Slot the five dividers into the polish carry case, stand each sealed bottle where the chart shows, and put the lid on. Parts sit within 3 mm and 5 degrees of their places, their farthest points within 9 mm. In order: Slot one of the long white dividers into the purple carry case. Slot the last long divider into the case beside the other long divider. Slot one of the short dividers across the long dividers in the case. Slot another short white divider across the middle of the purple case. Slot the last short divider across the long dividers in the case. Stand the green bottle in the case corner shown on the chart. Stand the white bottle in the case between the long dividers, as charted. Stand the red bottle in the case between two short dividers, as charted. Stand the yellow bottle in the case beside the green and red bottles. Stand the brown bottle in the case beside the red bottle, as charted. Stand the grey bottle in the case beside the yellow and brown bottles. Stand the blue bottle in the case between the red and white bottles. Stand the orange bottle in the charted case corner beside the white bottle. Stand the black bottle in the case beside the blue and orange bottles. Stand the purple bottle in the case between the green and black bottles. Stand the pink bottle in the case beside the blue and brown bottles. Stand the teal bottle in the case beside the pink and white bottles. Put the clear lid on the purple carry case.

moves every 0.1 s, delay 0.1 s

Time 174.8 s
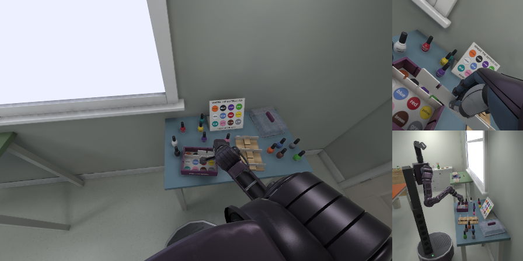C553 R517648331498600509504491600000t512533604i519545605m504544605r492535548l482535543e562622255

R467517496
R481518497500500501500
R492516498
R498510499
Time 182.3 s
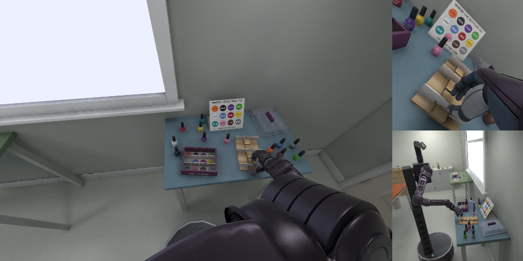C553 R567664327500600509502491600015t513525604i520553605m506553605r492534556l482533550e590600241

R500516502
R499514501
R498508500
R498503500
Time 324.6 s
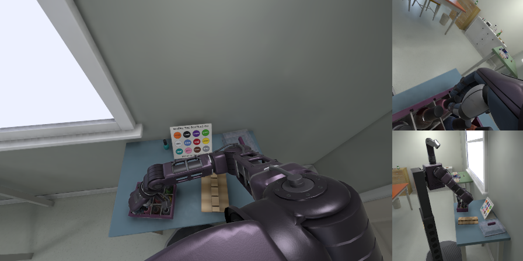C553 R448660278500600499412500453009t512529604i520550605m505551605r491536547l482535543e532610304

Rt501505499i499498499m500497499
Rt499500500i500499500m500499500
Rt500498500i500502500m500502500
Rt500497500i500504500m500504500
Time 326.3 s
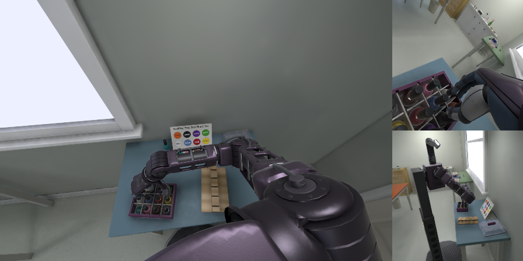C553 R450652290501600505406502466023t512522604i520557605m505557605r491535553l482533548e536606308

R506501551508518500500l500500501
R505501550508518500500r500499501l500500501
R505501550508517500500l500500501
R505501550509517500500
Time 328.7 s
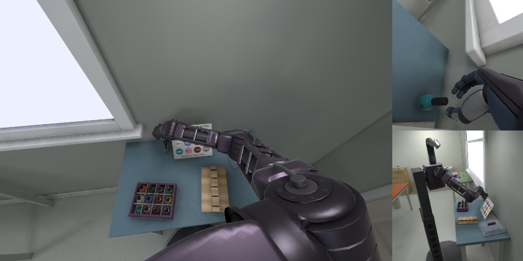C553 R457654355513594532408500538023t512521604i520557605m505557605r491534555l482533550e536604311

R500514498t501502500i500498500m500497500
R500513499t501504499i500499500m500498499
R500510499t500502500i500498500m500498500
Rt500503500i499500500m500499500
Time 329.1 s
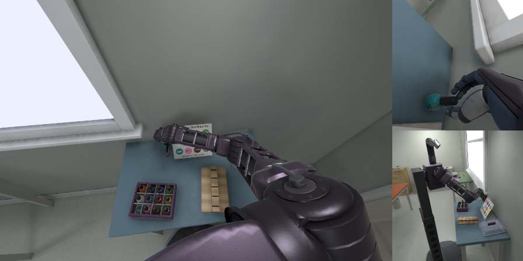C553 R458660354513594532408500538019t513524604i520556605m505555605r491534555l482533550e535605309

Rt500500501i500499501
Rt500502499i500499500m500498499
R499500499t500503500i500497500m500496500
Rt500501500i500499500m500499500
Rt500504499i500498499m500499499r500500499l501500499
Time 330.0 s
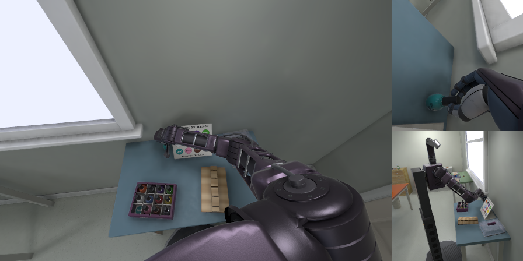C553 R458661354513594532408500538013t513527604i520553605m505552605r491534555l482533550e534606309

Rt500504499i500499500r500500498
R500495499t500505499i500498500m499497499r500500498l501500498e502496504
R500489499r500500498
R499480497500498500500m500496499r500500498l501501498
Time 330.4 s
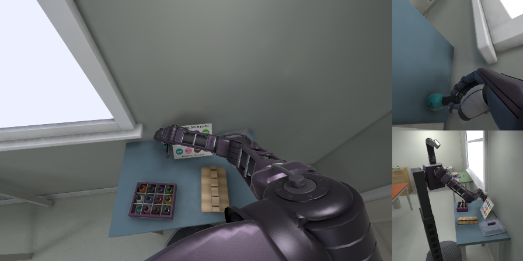C553 R458661354513594532408500538011t513528604i520552605m506552605r491534553l482533548e535605309

R498472494500495500500t500506498i499497499r500500498l500500498
R496466485500490500500t500507498i499496499m500495498r500500498l500500498
R494465474500485500500t500508497r500500498l500500498
R491468463500481500500t500509497i500496499m500494498r500501498
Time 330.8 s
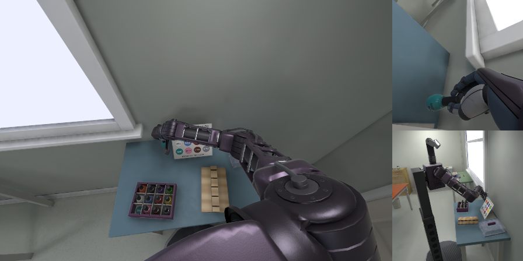C553 R457651352511594532405500531010t513529604i519551605m505551605r492534550l482533545e538602312

R490476456499480500500i500496499m500494498l500501499
R488483451499480500500r500501499
R487488450500481500500
R487490449500480500500
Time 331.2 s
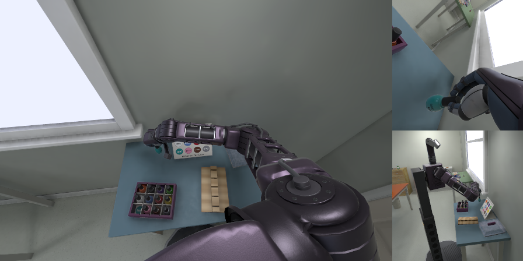C553 R453640335502594534400500505009t513529604i520551605m505551605r492535548l482534543e541599314

R488490449500480500500
R488490449499480500500
R487490449499480500500r500501499l500501499
R487490450500480500500
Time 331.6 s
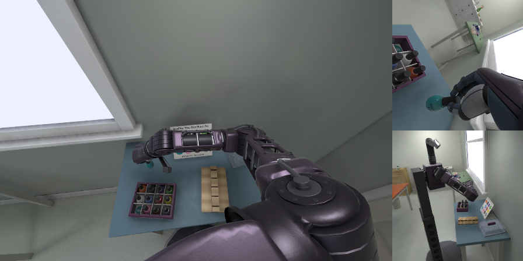C553 R448637317493594534402500480009t513529604i520551605m505551605r492535548l482534543e539599314

R487489450500480500500
R488491450499481500500
R488494450499481499500
R489501456500483500500e478501498
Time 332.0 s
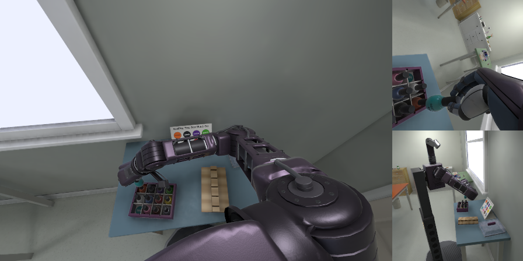C553 R443632294483594530413500450009t513529604i520551605m505551605r492536547l482535542e531600314

R491510464500486500500e483503495
R494516475500490500500
R497517486
R498512495500498500500
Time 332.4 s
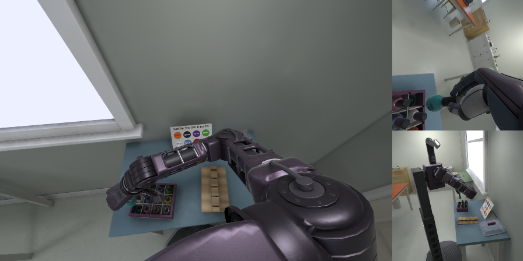C553 R439635279478594526425500434009t513529604i520551605m505551605r492536547l482535542e524602312

R499506499
hold
hold
hold
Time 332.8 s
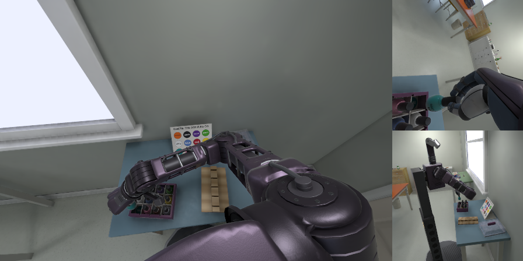C553 R439639278477594525426500432009t513529604i520551605m505551605r492536547l482535542e524603311

R499506499499500500500
R499514499498500500500
R499522500497500500500
R499527500497500500500t499509497
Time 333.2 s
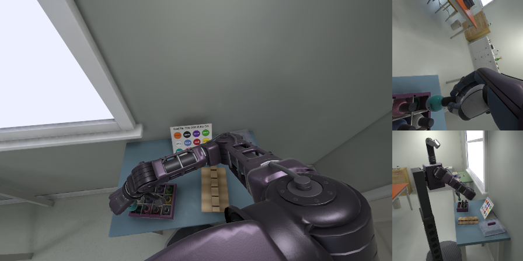C553 R439641278477594524426499432009t513529604i520551605m505551605r492536547l482535542e525604310

R500531499
R500530499
R500526499
R499521499
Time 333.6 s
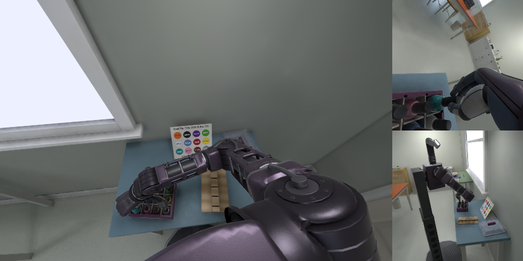C553 R438653278477595521426497432009t513529604i520551605m505551605r492536547l482535542e526607307

R499515499
R499509499
R500504499
hold
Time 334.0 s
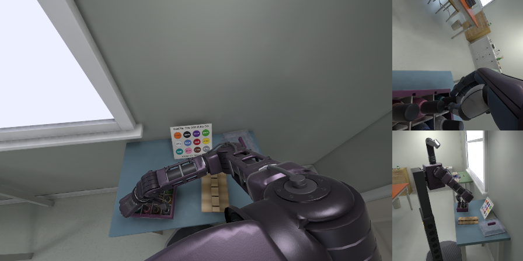C553 R438660278477595521426497432009t512529604i520550605m505551605r492536547l482535542e526609305

hold
hold
Rt500504499i500498500m500497499
Rt501500500i500501500m500499500
Rt500498500i500502500m500502500
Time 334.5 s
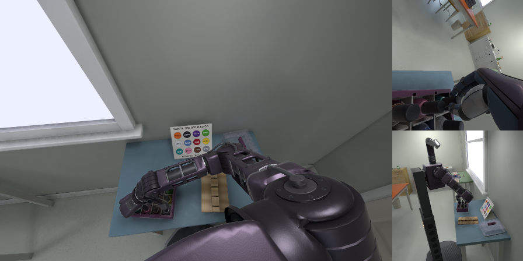C553 R438660278477595521426497432009t512529604i520550605m505551605r492536547l482535542e526609305

Rt500497500i500504500m500504500
hold
hold
Rt500499500i500501500m500501500r500498502l500499501
Rt500498500i500501500m500501500r500498505l500498504
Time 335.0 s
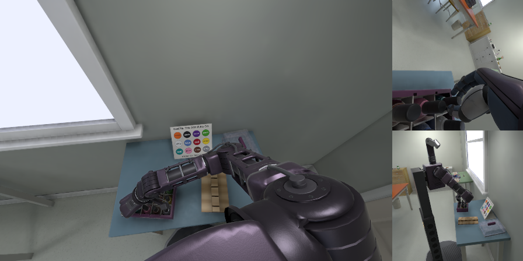C553 R439661278477595521426497432017t512525604i520554605m505555605r492536547l482535542e527609305

R499497500t500496500i500503500m500503500r500499505l500499503
R499491500t501497501m500502500r500500503l501499505
R503484502t501498501r500500502
R510479506500501499500r500500502l500500502
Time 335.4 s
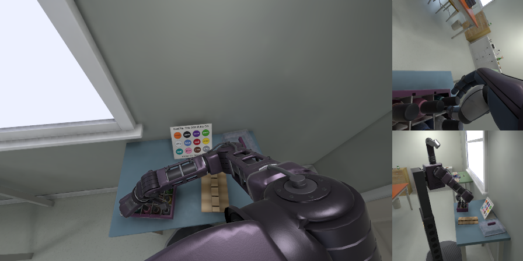C553 R439659278477595521426497432022t512522604i520556605m505557605r492534552l482534546e527609305

R521482513499502499500l500500501
R533489521498504499500r500500502l500500501
R542495526497505498500
R545498528496506498500r500500502l500500501
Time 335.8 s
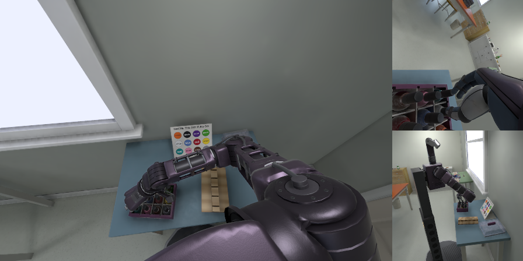C553 R447652283479595521424497435023t513521605i520557605m505557605r492534554l482533549e535605310

R546500529496506498500
R547501530497506498500
R546501530497506498500
R546501529496506497500
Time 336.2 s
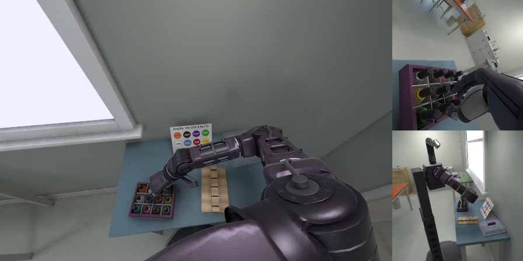C553 R466652295483597518419496441023t513521605i520557605m505557605r492534556l482533550e555596313

R546501529496506497500
R546501530497506498500
R547501530497507498500
R547501530497507498500
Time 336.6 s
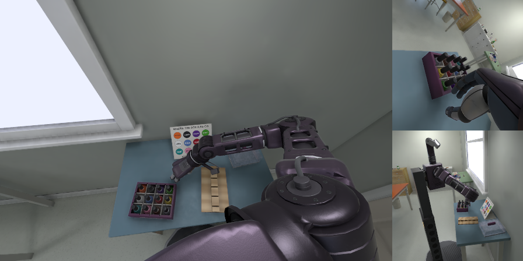C553 R483652306487598514415496448023t513521605i520557605m505557605r492534556l482533550e570585312

R546500529497506498500
R546500530496506498500
R546501529496506497500
R546501530497506497500
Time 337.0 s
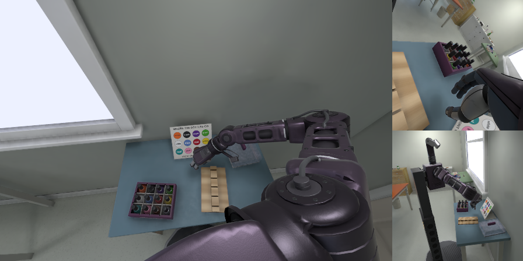C553 R505652320491599510410496457023t513521605i520557605m505557605r492534556l482533550e581576308

R546501529497506498500
R546500529497506498500
R546500529497506498500
R545501529496506498500
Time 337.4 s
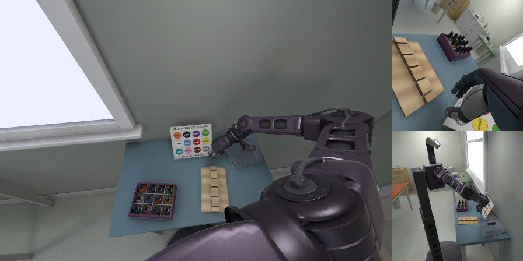C553 R525653333494600506406497466023t513521605i520557605m505557605r492534556l482533550e587572304

R545501530496506498500
R544500528497506497500e497501503
R539500525498505497500e494502506
R532500521499504498500
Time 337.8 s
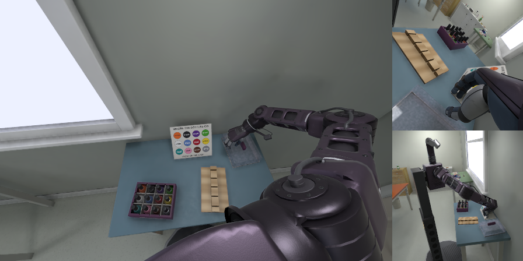C553 R544653345497600501403497474023t513521605i520557605m505557605r492534556l482533550e587571304

R524501515499502499500
R517502510
R509503506
hold
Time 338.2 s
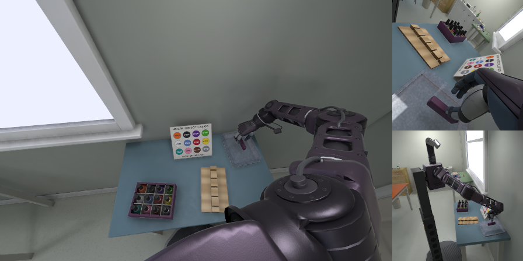C553 R555654352498600499403498477023t513521605i520557605m505557605r492534556l482533550e584574306

hold
hold
hold
R500504498
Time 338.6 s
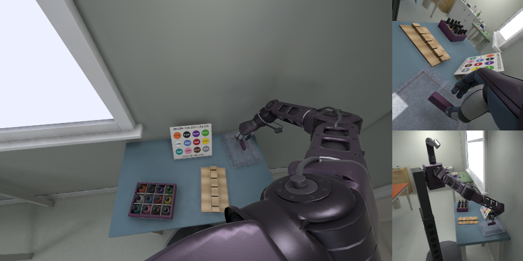C553 R556654353499600499403499477023t513521605i520557605m505557605r492534556l482533550e583575306

R500509498
R500514498
R500516498t500501500
R499515498t500506499i499498500m500497499r500500499
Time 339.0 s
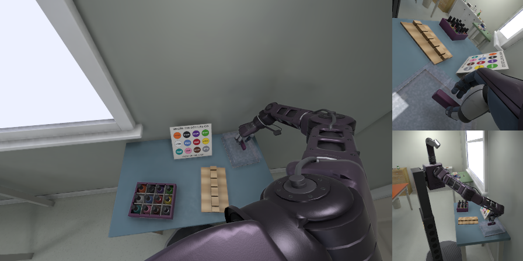C553 R556658352499600499403498477023t513521605i520557605m505557605r492534556l482533550e582577307

R499512499t500502500i500497500m500497500r499500500
Rt500506499i500498500m500497500r500500499
Rt500499500i500501500m500501500r500500501
Ri500500501m499500500r501500500
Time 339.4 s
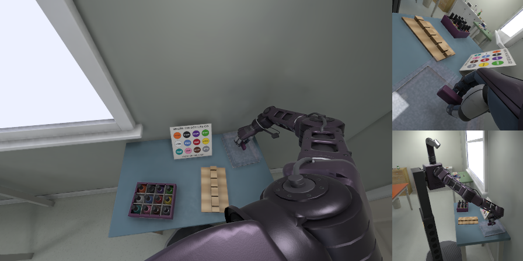C553 R556663352499600499403498477016t513526604i520555605m505555605r492534555l482533550e579581307

Rt500499500i500496500m500495500r500500501
Rt500499500m500496500r499500500
Ri500494500m500495500
Rt500501500i500499500m500499500
Rt500506499i499498499m500498499r500500499
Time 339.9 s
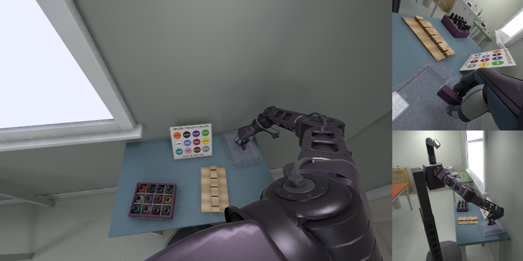C553 R556663352499600499403499477015t513524604i520551605m505551605r491534556l482533550e579581307

R500500499t501511497i499496498m500496498r501500497l501500498
Rt501514496i499494498m500494497
Rt501512496
R499496499t501512496i499493498m499493497r500500498l500500498
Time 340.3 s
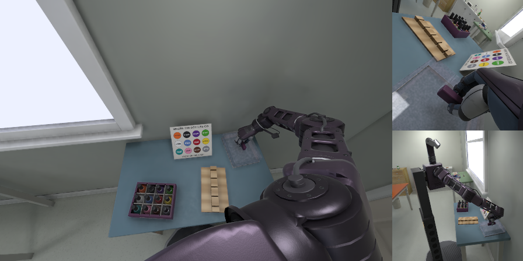C553 R556663352499600499403499477010t513528604i520550605m505550605r492534554l482533548e579581307

R499490499r500500498
R498480498500499500500r500500498l500500498
R497470496500497500500m500493497r500500498l500501498
R492462489500494500500
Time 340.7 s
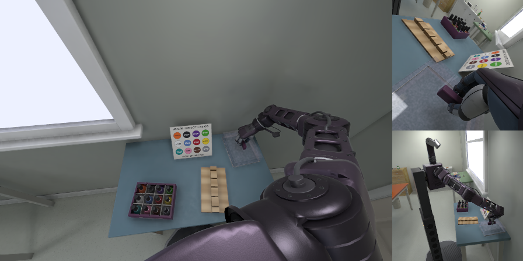C553 R556660352499600499403499477010t513528604i520550605m505550605r492534551l482533546e581578306

R485460480500490500500r500500498l500501498
R476464471500486501500
R468472464500484501500
R462481461500483501500t501513496r500501499l500501499
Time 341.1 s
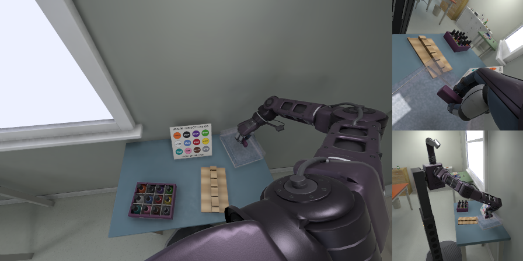C553 R550645345499600500407499464009t513528604i520550605m505550605r492533549l482534544e589567303

R458487461499483500500
R455492463499483500500e495502506
R453494466499483500500r499501499e489508511
R451494468500483501500e485511514
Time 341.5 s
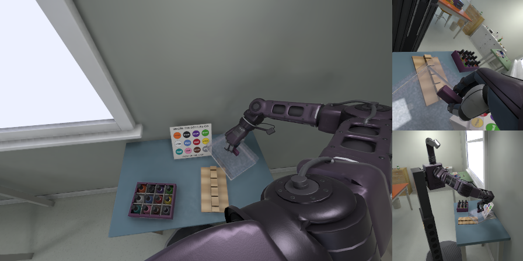C553 R534639330499600499418499443010t513528604i520550605m505550605r492534548l482535543e590564302

R450494469500483501500
R449494471500483500500
R449494473499483500500
R448494474499483500500
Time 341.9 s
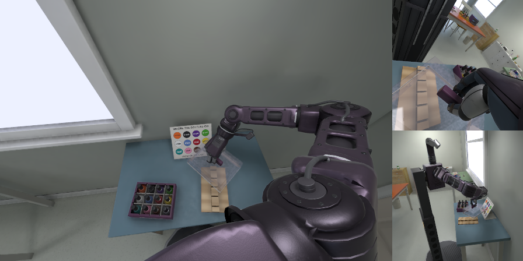C553 R514637317499600499434499425010t513528604i520550605m505550605r491535548l482535543e582571309

R447494475500483501500
R447494476500484501500e451516522
R447494476500484501500e446506524
R447494476500483500500e440498524
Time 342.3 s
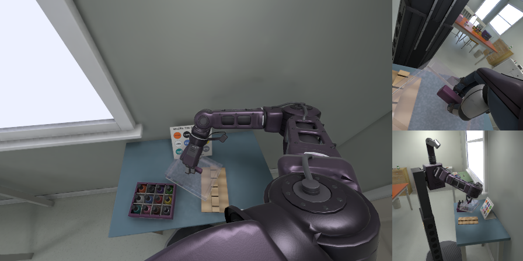C553 R496636308499600499452498412009t513528604i520550605m505550605r491535548l482535543e565579318

R448494475500483500500e436493521
R448495475500483500500e434493515
R449496474500484501500e433493508
R452501474500485501500e436495501
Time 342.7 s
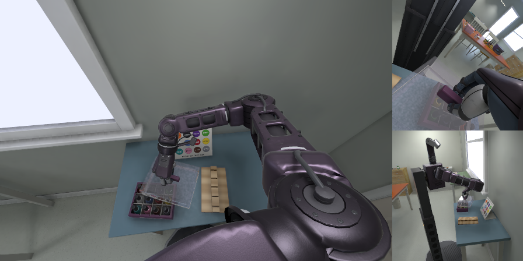C553 R475634298500600498474498403010t513528604i520550605m505550605r491535548l482535543e538578326

R457510475500488501500e443503493
R469520481500492500500
R485528489
R496527496
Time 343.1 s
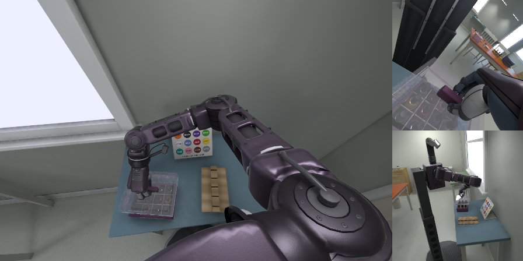C553 R455638288501600498495498400009t513528604i520550605m505550605r491535548l482535543e516579324

R501521499
R501512499
R500505498
hold
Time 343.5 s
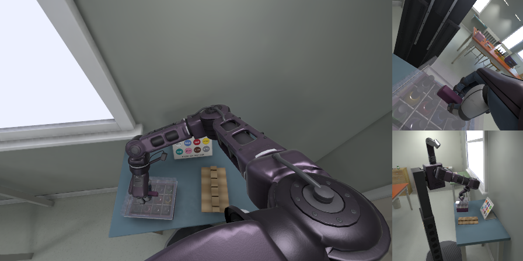C553 R454647287500600498495498400010t513528604i520550605m505550605r491535548l482535543e513585321

hold
hold
hold
hold
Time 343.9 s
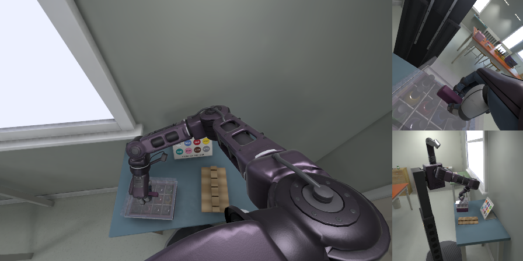C553 R454648287500600498495498400009t513528604i520550605m505550605r491535548l482535543e513585321

R500498500
hold
hold
hold
